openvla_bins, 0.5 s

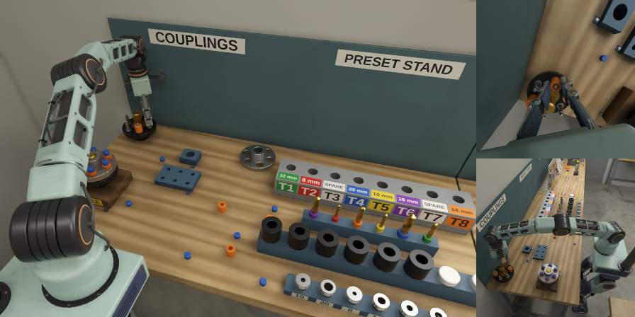R -341 -153 1250, 1 76 65, 34 61 -71, 25. Base. Camera 797, -1 -75 -66

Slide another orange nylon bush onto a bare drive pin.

128 132 131 128 128 128 29 128 128 128
